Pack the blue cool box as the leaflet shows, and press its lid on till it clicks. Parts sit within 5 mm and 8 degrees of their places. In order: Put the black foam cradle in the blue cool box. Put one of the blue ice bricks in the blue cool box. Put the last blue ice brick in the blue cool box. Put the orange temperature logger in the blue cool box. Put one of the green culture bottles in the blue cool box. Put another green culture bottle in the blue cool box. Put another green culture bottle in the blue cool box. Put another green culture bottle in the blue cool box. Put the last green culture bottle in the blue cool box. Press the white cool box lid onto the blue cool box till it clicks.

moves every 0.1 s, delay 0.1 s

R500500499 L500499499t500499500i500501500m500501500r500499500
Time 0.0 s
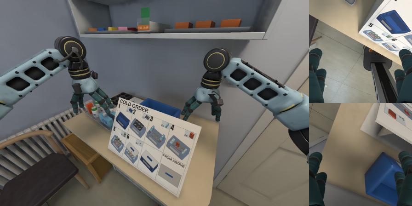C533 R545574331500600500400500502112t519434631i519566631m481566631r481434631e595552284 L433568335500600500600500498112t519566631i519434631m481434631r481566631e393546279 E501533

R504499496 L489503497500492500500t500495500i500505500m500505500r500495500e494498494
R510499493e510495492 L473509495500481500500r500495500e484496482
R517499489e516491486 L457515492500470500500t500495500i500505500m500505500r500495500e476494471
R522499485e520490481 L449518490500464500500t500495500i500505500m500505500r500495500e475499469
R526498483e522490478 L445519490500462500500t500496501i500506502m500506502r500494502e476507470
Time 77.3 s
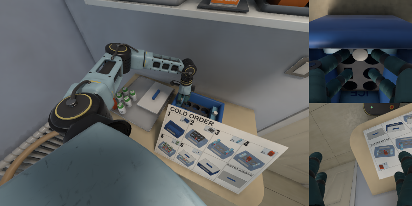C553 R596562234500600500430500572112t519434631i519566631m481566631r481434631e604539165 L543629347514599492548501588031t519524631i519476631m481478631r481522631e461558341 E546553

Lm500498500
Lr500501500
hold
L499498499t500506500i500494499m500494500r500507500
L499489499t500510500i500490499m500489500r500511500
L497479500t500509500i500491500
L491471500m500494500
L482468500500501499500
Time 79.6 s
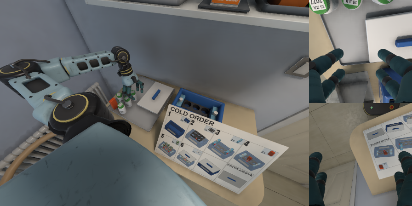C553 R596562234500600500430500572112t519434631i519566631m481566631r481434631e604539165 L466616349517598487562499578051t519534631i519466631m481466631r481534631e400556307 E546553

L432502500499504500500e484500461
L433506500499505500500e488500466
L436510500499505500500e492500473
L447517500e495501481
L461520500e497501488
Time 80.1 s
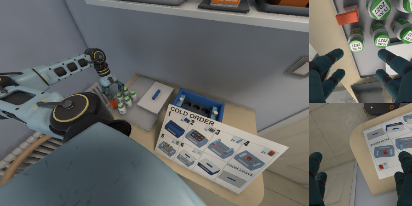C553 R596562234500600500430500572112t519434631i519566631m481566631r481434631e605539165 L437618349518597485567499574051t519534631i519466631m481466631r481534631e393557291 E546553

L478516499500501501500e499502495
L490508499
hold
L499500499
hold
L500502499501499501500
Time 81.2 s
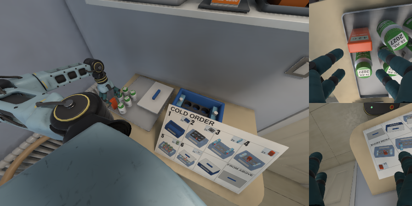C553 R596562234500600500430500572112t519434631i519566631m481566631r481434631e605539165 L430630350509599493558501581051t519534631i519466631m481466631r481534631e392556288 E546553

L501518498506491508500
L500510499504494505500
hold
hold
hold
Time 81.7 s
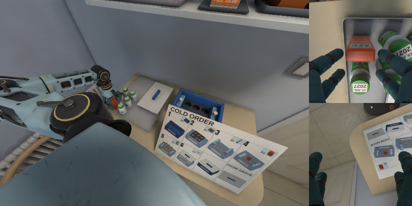C553 R596563234500600500430500572112t519434631i519566631m481566631r481434631e605539165 L430637350500600500549500587051t519534631i519466631m481466631r481534631e393557289 E546553

Lt500495500i500505500m500505500r500495500
L500500499
Lt500495500i500505500m500505500r500495500
Lt500495500i500505500m500505500r500495500
Lt500495500i500505500m500505500r500495500
Lt500497499i500506498m500505499r500495499
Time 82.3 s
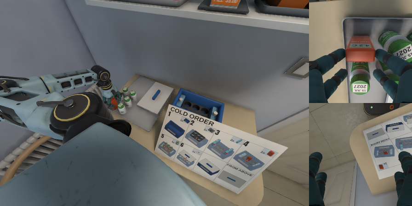C553 R596563234500600500430500572112t519434631i519566631m481566631r481434631e605539165 L430637350500600500549500587040t519528631i519471631m481472631r481529631e393557289 E546553

Lt500491498i500517495m500515496r500485496
Lt500483495i500528490m500524491r500476491
L499498499t500481494i500529489m500523491r500476490
L500490499t500480494m500515494r500485494
L501480498t500485496i500523493m500501501r500499501
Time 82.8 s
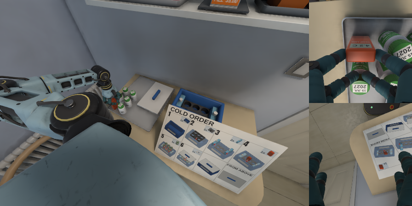C553 R596563234500600500430500572112t519434631i519566631m481566631r481434631e605539165 L430637350500600500549500587036t519526631i519474631m481493624r481507625e393557289 E546553

L503466498t500489498i500517496m500495503r500505503
L505454498500499500500t500491498i500513497m500492503r500508503e498498492
L512445498500494500500t500493499i500511498m500490503r500510503e499498497
L520441497500488500500t500495499i500509498m500491503r500509503e501501504
L531444495499483500500t500496500i500508499m500492503r500508503
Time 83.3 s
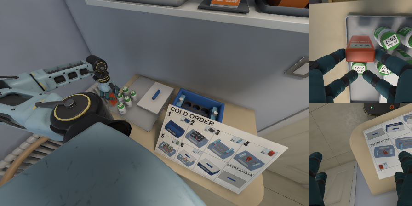C553 R596562234500600500430500572112t519434631i519566631m481566631r481434631e605539165 L432622350500600501547500588037t519526631i519473631m481487628r481513628e392555286 E546553

L541451494499480500500i500507499
L551464492499478499500t500495499i500509498m500498500r500502500
L559476491499478499500i500508498m500499500
L563486491500478499500i500507499m500499500r500501500
L566493491500478500500i500508498
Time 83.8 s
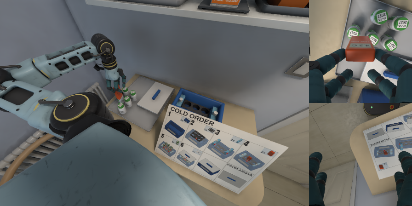C553 R596562234500600500430500572112t519434631i519566631m481566631r481434631e605539165 L451603348500600500520500598038t519527631i519473631m481480630r481520630e395554296 E546553

L567498490500477499500t500493499i500511498m500502500r500498500
L567500490500477499500i500512497m500504499r500496499
L567500489500477499500
L567499489500478499500t500494499i500510498m500501500r500499500
L567499489500478499500t500495499i500508499m500498501r500502501
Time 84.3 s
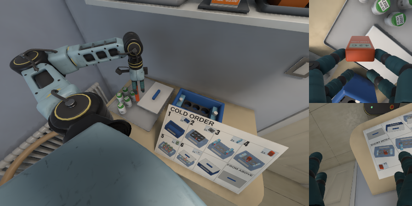C553 R596562234500600500430500572112t519434631i519566631m481566631r481434631e604539165 L479601344499600500486499599037t519526631i519473631m481482630r481517629e408553319 E546553

L567499490500477499500t500496499i500507499m500496501r500504501
Re500500500 L567500490500477498500i500506499m500496501r500504501e560499535
L567500490500477498500t500497500m500496501r500504501
L567499490500478499500t500497499i500506499
L567499490501478499500m500498500
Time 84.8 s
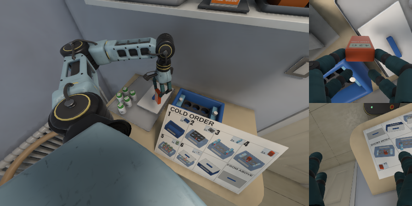C553 R596562234500600500430500572112t519434631i519566631m481566631r481434631e604539165 L508601341500600500453500589038t519527631i519472632m481479631r481521630e432553336 E546553

L567499490501478499500
L566500490501477499500t500495499i500509498m500502499r500498499
L566500489501477498500t500492498i500514497m500507498r500493498
L565502489501477498500t500490498i500516496m500510497r500490497
L562509490501478498500
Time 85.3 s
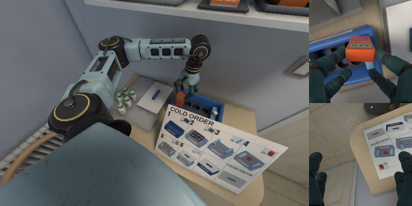C553 R596562234500600500430500572112t519434631i519566631m481566631r481434631e604539165 L537601337499600500427499568037t519526631i519473632m481479630r481520630e462553342 E546553

L555519492501480499500t500491498i500514496m500503499r500497499e554504488
L540532494501486499500t500493499i500511498m500497501r500503501e538508489
L525541496t500495499i500509498m500494502r500506502
L511541498t500496499i500507498m500494502r500507502
L503535500m500495501
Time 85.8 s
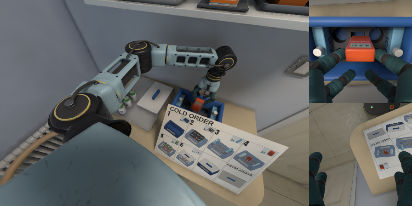C553 R596562234500600500430500572112t519434631i519566631m481566631r481434631e603538165 L559610334499600500412499548037t519526631i519473632m481483629r481516629e482555338 E546553

L499523500t500497500i500506499m500496501r500504501
Lt500495499i500508498m500499500r500501500
L499502499500500499500t500493499i500512498m500504499r500496499
L499500499t500492498i500513497m500505498r500495498
Lm500504499
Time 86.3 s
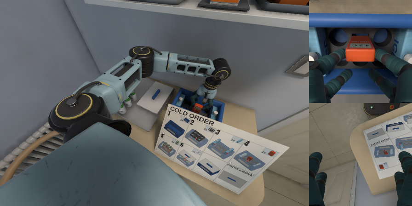C553 R596562234500600500430500572112t519434631i519566631m481566631r481434631e604538165 L560620334500600501412500547038t519527631i519473631m481480630r481520630e483558337 E546553

Lt500493499i500510498m500501500r500499500
Lt500495499i500509498m500498501r500502501
L498499500i500508498m500497501r500504501
Lt500496499i500507499m500496501r500504501
Li500506499m500496501r500504501
L499499500r500502501
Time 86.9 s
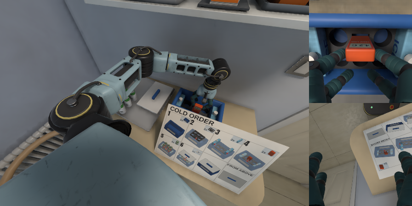C553 R596562234500600500430500572112t519434631i519566631m481566631r481434631e604538165 L560620334500600501412500547038t519527631i519473632m481481630r481520630e483559337 E546553

Lt500494499i500510498m500502500r500498500
Lt500493498i500512497m500505498r500495498
Lt500492498i500513497
L498501500499500500500t500494498i500511497m500502499r500498499
L498505500498500500500t500495499i500510498m500499501r500501501
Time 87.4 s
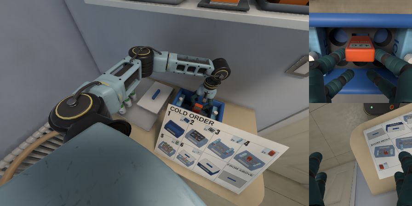C553 R596562234500600500430500572112t519434631i519566631m481566631r481434631e604538165 L560620334500600501412500547037t519526631i519473632m481482629r481517629e483559337 E546553

L498508500497499500500i500509498
L498510500t500493499i500511497m500501500r500499500
L498514500
L498520500i500511498m500501500
L499522499t500494499i500509498m500499500r500501500
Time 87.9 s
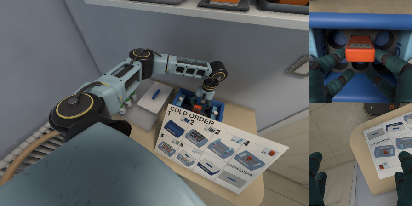C553 R596562234500600500430500572112t519434631i519566631m481566631r481434631e604538165 L560624334500600498411501546037t519526631i519473631m481482629r481517629e483560337 E546553

L499520499t500495499i500508498m500497500r500503500
L499514500t500496499i500507499m500496501r500504501
hold
Lt500494499i500510498m500501500r500499500
L498500499t500492499i500514497m500505499r500495499
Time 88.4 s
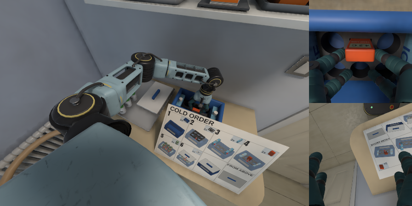C553 R596562234500600500430500572112t519434631i519566631m481566631r481434631e604538165 L560631334500600498411501546038t519526631i519472632m481479630r481521630e484564336 E546553

Lt500492498m500506498
Lt500493498i500513497m500503499r500497499
Lt500497499i500506499m500499500r500501500
Lt500500501i500499500m500497501
Lt500502500i500498500m500495501r500505501
Lt500504500i500496500m500494501r500506501
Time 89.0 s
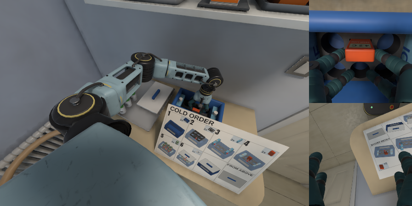C553 R596562234500600500430500572112t519434631i519566631m481566631r481434631e604538165 L560631334500600498411501546039t519527631i519471632m481482629r481517629e484564336 E546553

Lt500510500i500491500m500486501r500514501
L499500500t500508500m500487501r500514501
Lt500504500i500497500m500489501
hold
Li500501499r500503500
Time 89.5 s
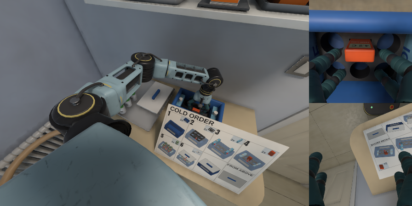C553 R596562234500600500430500572112t519434631i519566631m481566631r481434631e604538165 L560631334500600498411501546055t519536631i519464632m481467631r481533631e484564336 E546553

hold
Lm500499500
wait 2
L498490500t500489500i500511500m500505500r500495500
L497479500
L490468503t500495500i500505500m500505500
L481464506t500499500m500505500r500495501
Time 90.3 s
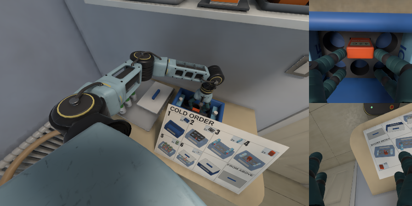C553 R596562234500600500430500572112t519434631i519566631m481566631r481434631e604538165 L559627334500600498411501546038t519527631i519472631m481469631r481531631e483563336 E546553

L466467512m500505500
L453474517m500505500r500495500
L443484521t500492498i500512498m500510498r500490498
L439492522500499501500t500498500i500504500m500502500r500498500
L438497522t500493498i500509498m500509498r500491498
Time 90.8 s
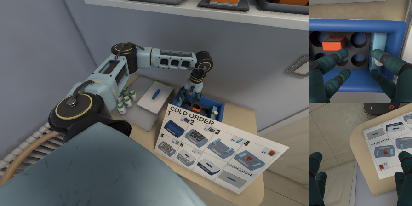C553 R596562234500600500430500572112t519434631i519566631m481566631r481434631e604538165 L542616341501600498411502546030t519523631i519476630m481478631r481523631e468557341 E546553

L438499522t500502501i500498501m500497501r500503501
L438500522
L438500522501499501500
L438500522r500502500e447493486
L438500522m500499500
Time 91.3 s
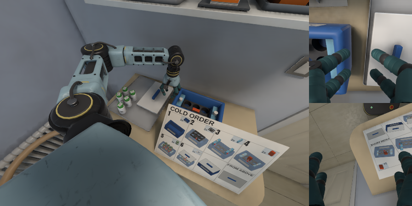C553 R596562234500600500430500572112t519434631i519566631m481566631r481434631e604538165 L516615351501600499411501545031t519524631i519476631m481476631r481524631e442557339 E546553

L438500522
L438500521
L438500521500499501500
L438500521
L439501521
